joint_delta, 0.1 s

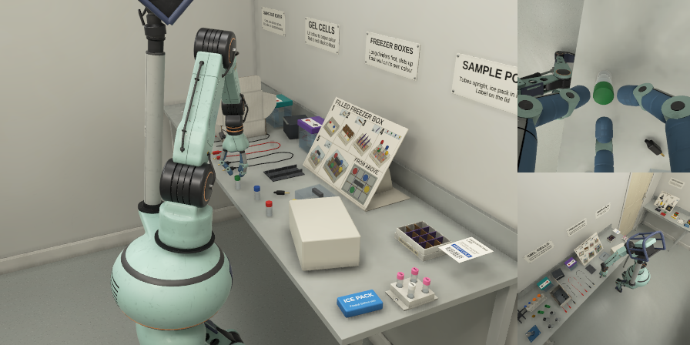R joints -56 23 112 -11 41 79, 234 372 73, -1 -1 -100, 96 -27 -1, 31, tips 0 -23 146, 20 12 146, -20 12 147. Torso joints 259. Base. Camera -263 -1127 813, 33 84 -43, 93 -38 -4

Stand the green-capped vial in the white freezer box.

R502513504496483503501t500500500i500500500m500500500 B500500500
